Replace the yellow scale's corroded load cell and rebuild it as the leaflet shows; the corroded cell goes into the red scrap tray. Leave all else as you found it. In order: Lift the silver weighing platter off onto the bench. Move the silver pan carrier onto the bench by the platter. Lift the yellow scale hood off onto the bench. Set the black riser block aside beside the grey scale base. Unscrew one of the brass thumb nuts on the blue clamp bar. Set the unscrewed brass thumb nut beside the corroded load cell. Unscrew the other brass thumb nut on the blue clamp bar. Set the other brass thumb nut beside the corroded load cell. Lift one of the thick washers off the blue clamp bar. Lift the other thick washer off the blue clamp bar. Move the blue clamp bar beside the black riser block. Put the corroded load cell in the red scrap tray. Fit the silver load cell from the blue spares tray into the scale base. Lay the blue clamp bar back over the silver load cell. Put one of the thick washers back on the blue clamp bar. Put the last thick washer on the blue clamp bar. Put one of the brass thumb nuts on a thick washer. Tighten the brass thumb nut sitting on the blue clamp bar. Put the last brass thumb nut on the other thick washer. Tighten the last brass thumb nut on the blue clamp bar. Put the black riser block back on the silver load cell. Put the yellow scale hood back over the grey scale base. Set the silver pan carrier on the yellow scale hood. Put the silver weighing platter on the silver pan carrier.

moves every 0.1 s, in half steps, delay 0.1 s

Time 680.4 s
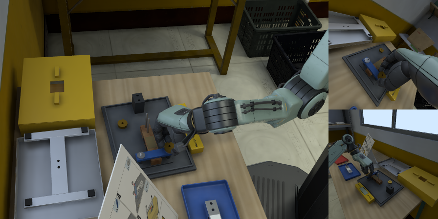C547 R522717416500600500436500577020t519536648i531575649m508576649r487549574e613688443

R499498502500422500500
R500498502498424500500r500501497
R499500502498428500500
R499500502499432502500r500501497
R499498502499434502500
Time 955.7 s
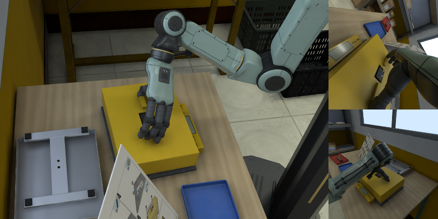C547 R504711436458590488524499403115t521472639i528646637m505635643r483634641e596691468

R500514502t498502500i499482507
R500512502
hold
Rt498504501i499481508m500499500
Ri499480509
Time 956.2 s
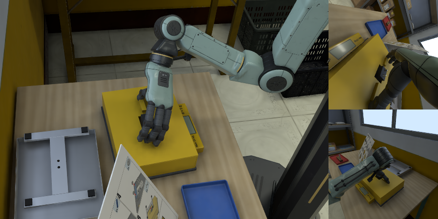C547 R504714436458590488524498403115t521472639i528646636m505635643r483634641e597691468

Rt497505502
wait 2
Rt498503501i500480508
Ri500481508m500501500
Rt498502500i500482507
hold
Ri500483507
Rt498503501i500482508
R500502500t496503501i500486506m500499500
Rt499501500i500495502m500499500
Rt500500499i500500499m500501500
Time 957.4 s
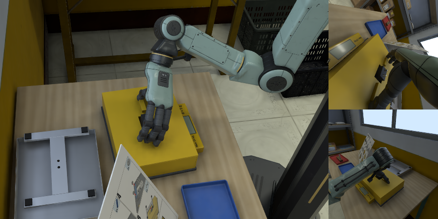C547 R504715436458590488524498403115t520472639i528647636m505635643r483634641e597691468

Rt497499499i500500499m500502499r500501499
Rt500498499i500499500r500502499
Ri500500501m500502498
Rt501496498i500502498m500504497r500504498
Rt501492494i500504495m500509493r500509493
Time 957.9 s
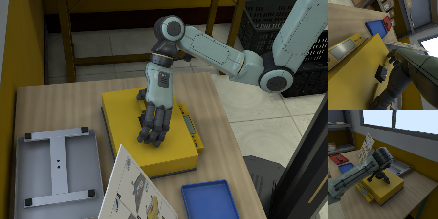C547 R504715436458590488524499403115t519470638i528649635m505637641r483636640e597691468

R500500500t500492491i500505493m500511492r501510491
Rt500496494i499502497m500509494r501508493
Ri499499501m500505497r500508494
Ri500497502m500503499r500505496
R500496500i500498502
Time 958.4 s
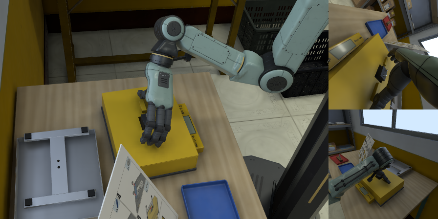C547 R504715436458590488524499403115t520462630i527652630m505649632r484649629e597691468

R500480500
R500466500
R500462500
R500468500
R500482498
